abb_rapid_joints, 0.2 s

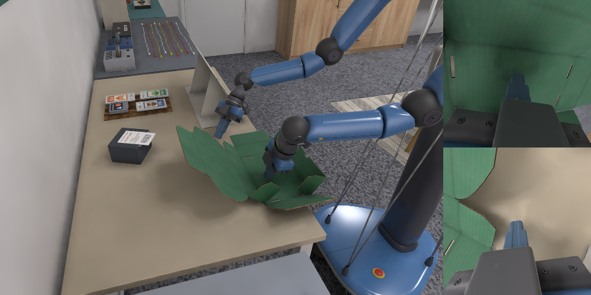R joints 11 25 53 35 -52 -64, 682 -231 843, 54 35 -76, 60 -80 5, 0. L joints -15 22 63 17 -73 14, 576 19 832, 13 -32 -94, 1 -94 33, 0. Torso joints 762. Base. Camera 902 725 1492, -19 -79 -58, -97 25 -1
T_ROB_R: MoveAbsJ [11.0,25.2,53.1,34.7,-52.4,-63.9], vmax, fine, tool0;
T_ROB_R: g_MoveTo 0.0;
T_ROB_L: MoveAbsJ [-15.0,21.9,63.5,16.9,-73.3,13.5], vmax, fine, tool0;
T_ROB_L: g_MoveTo 0.0;
Set_torso [762.4];
Set_base [0.0,0.0,0.0];

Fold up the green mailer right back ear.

T_ROB_R: MoveAbsJ [9.2,25.6,51.1,34.6,-50.2,-63.1], vmax, fine, tool0;
T_ROB_R: g_MoveTo 0.1;
T_ROB_L: MoveAbsJ [-14.9,22.4,59.1,17.3,-69.1,12.2], vmax, fine, tool0;
T_ROB_L: g_MoveTo 0.3;
Set_base [0.1,0.0,0.0];
